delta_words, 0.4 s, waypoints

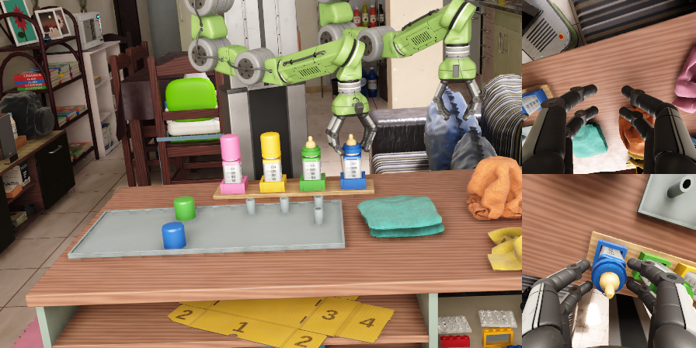R 205 475 1687, 0 100 0, -98 0 -19, 52, tips 19 -34 146, 18 34 146, -18 35 146, -18 -34 146. L 483 405 1684, 0 100 1, 93 0 -36, 34, tips 18 25 146, 18 -25 146, -18 -24 146, -18 24 146. Base. Camera 594, -2 30 95, 100 8 0

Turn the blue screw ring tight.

R up 1 away 1 ccw 40 close 1t499499500i500501500m500501500r500500500 L right 0 tipaway 0 close 1t500500500i500499500m500499500r500500500 B500500500
